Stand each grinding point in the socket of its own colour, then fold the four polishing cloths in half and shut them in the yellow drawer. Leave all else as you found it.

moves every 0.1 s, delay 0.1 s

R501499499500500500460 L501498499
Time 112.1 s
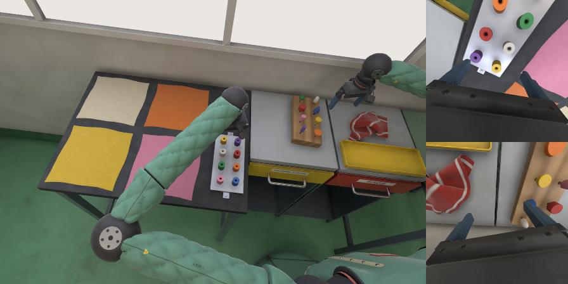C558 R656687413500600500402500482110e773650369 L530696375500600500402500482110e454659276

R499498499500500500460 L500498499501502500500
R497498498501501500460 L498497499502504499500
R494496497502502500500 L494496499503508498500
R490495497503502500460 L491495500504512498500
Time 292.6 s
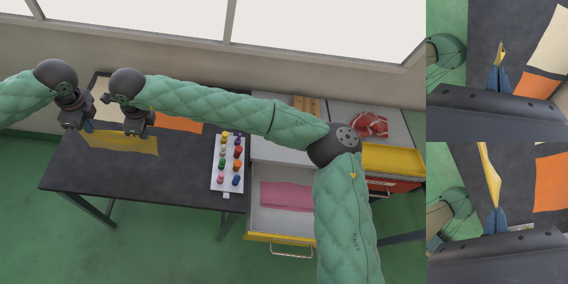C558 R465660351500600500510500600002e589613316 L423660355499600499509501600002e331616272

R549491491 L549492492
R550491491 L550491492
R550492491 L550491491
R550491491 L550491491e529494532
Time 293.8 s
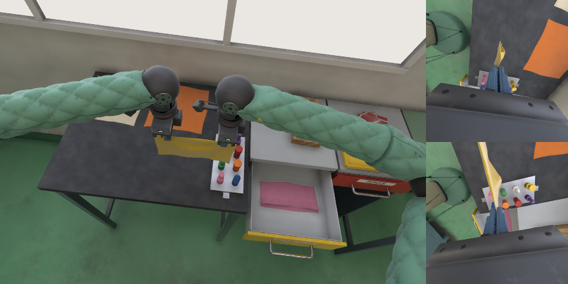C558 R527654343500600500510500600002e644612292 L484654347499600499509501600002e368607308

R550498495 L550499494e544497526
R550498495 L550499494
R551498494 L551498495
R550499494 L550499495
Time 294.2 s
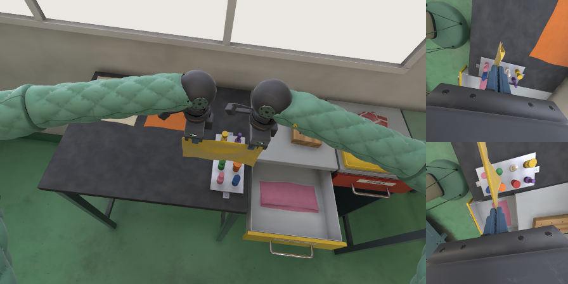C558 R548654341500600500510500599002e659614278 L505654346500600499509501600002e386605318

R549499495 L549499495e549500520
R550499495 L549499495e549499518
R549498495 L549498495e550499516
R548498495 L548498495e549502514
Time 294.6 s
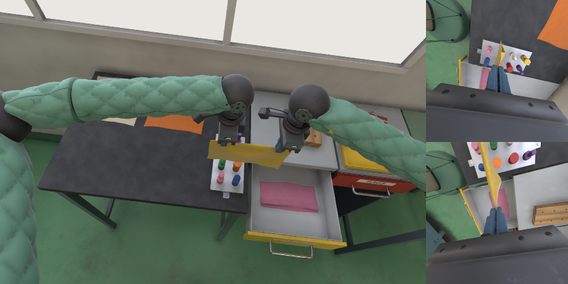C558 R569654339500600500510500600002e672616264 L527655344499600499509501600002e405603325

R548498495 L547499495e549502512
R547499495 L547500495
R547500496e518504471 L548501496
R547505497e516504472 L547505497
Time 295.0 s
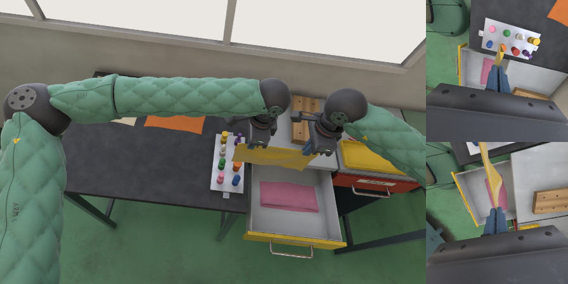C558 R590654337500600500510500600002e681618250 L548655342499600499509501600002e425603329

R546510499 L545511499
R545516501 L544517501
R544518503 L544519502e550514503
R543520503 L542520503
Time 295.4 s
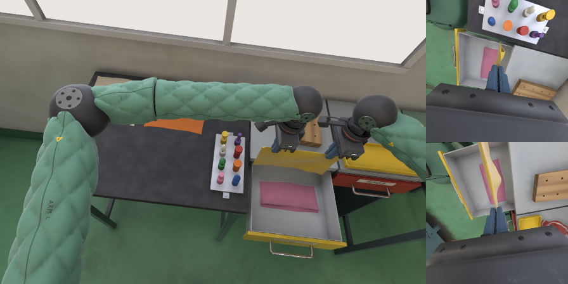C558 R609660338500600500510500600002e687621238 L567660342499600499509501600002e444606330

R541519503 L540520503
R533522503 L533523503
R520526504 L520527504
R509529505e499508503 L508530506e518520500
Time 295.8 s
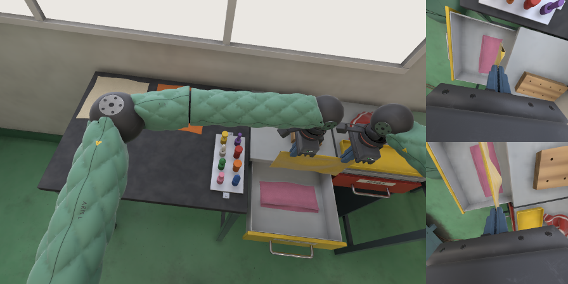C558 R625670339499600500510500600002e690625231 L583670344499600499509501600002e457612330

R502532506 L501533506e511519500
R500532507 L499532506
R499534506 L499534506
R500533506 L500533506
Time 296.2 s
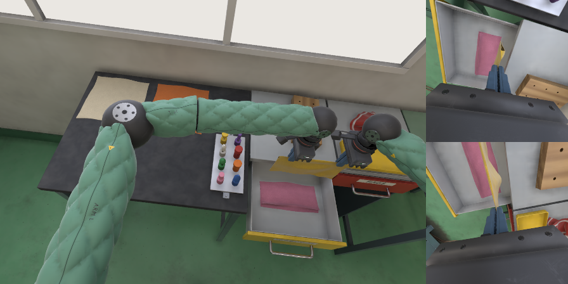C558 R627684342500600499510501599002e689629232 L584684347500600499509501600002e459620331

R500533506 L500533506
R500533506e495511511 L499533506
R499532506e495510511 L499533506
R499528505e495509511 L499529505
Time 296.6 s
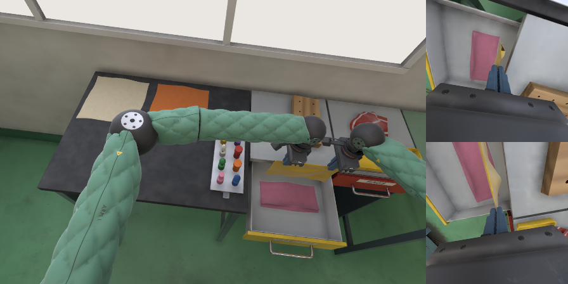C558 R627697345500600500510500599002e688632234 L585697349500600499509501600002e460626331

R500520503 L499521503
R500511501 L499510501
hold
L498499499
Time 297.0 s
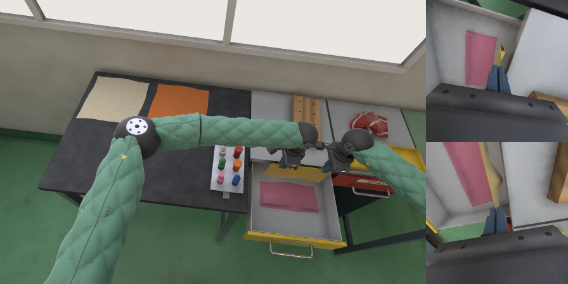C558 R627707347500600500510500599002e688634236 L585707351500600499509501600002e461632330

hold
hold
R499498500
hold
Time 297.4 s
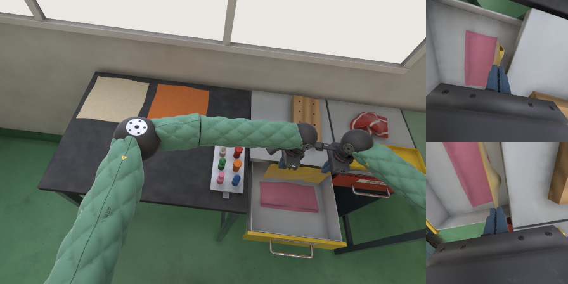C558 R627707347500600500510500599002e687634236 L585707351500600499509501600002e461632330

L499498499
hold
hold
hold
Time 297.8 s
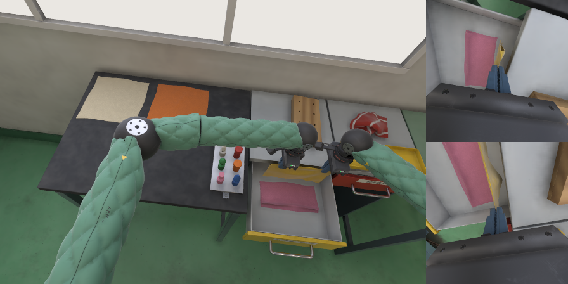C558 R627707347500600500510500599002e687634236 L585707351500600499509501600002e461632330

hold
hold
R499501500 L499501500501500500500
R499505500501500499500 L499505500e507504498
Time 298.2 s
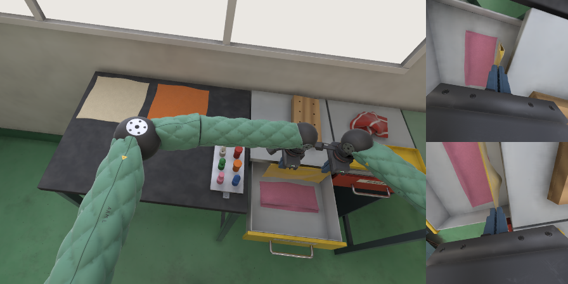C558 R627707347500600500510500599002e687634236 L585708352500600500509500600002e461632330

R499510501 L498510500502501500500
R498513502502500500500 L498513501
R498516502502500500500 L498517500503500500500
R498516501503500499500 L498516500503500500500
